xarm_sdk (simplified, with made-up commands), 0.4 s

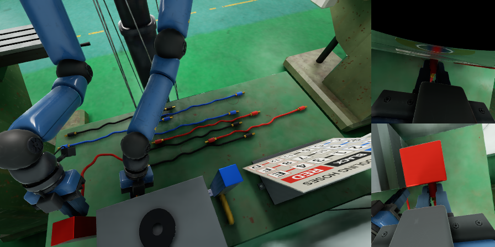R 628 -270 185, 45 1 -89, 1 -100 -1, 15. L 626 -151 64, 48 -29 -83, 1 -94 34, 15. Base. Camera 728 12 667, -49 11 -87, 28 96 -4
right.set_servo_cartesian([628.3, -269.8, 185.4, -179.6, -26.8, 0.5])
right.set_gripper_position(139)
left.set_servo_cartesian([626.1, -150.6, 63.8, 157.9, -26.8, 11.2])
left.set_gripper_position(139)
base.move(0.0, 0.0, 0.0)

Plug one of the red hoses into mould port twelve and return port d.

right.set_servo_cartesian([629.6, -269.9, 184.8, -179.8, -28.8, 0.4])
right.set_gripper_position(0)
left.set_servo_cartesian([627.6, -150.7, 63.3, 157.1, -28.4, 12.1])
left.set_gripper_position(0)
base.move(1.9, -0.1, 0.1)
